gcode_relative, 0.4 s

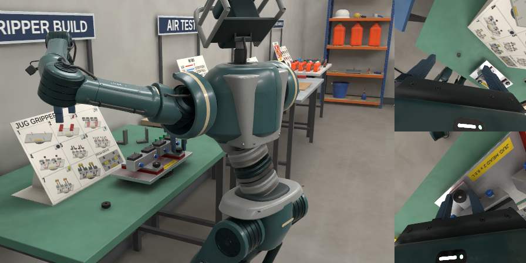R 417 -111 82, -1 1 -100, 18 98 1, 38. L 381 383 316, 0 0 -100, 71 -71 0, 110. Base. Camera -687 928 578, 67 -69 -27, -72 -69 0

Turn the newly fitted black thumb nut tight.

T1 G91 G1 X0.0 Y0.0 Z0.0 A0.6 B-0.6 C48.6 S37.9
